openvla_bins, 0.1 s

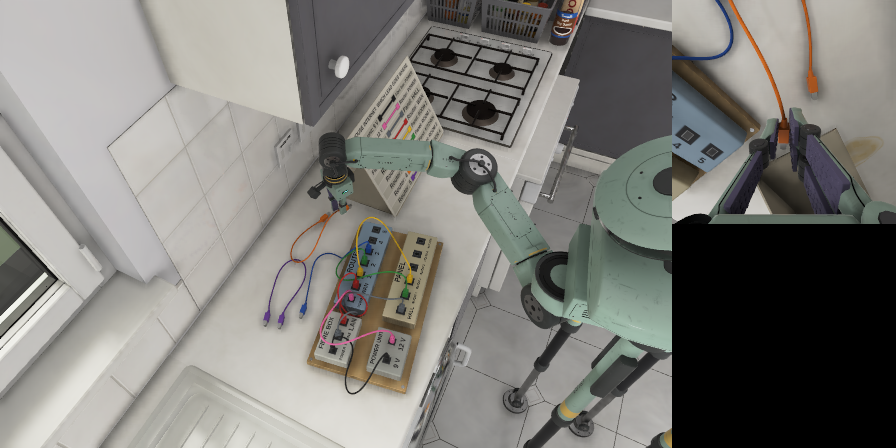R 13 -50 1445, 9 53 84, -52 -70 49, 12. Base. Camera 1197, -6 -61 -79

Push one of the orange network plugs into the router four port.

129 126 126 126 127 142 0 128 128 128
